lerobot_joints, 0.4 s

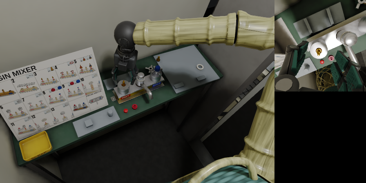R joints 145 21 52 106 -42 -70 90, 639 1 150, 0 0 -100, -53 -85 0, 65. Torso joints 461. Base. Camera 147 155 832, 50 -22 -84, -29 -95 8
{"j1.pos": 144.5, "j2.pos": 20.6, "j3.pos": 51.5, "j4.pos": 106.0, "j5.pos": -42.5, "j6.pos": -70.0, "j7.pos": 90.4, "grip.pos": 58, "t1.pos": 461.0, "forward.pos": 0.0, "left.pos": 0.0, "turn_left.pos": 0.0}

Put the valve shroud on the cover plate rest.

{"j1.pos": 143.0, "j2.pos": 20.0, "j3.pos": 50.6, "j4.pos": 108.1, "j5.pos": -43.9, "j6.pos": -66.3, "j7.pos": 93.5, "grip.pos": 58, "t1.pos": 461.5, "forward.pos": -0.1, "left.pos": 0.0, "turn_left.pos": 0.0}
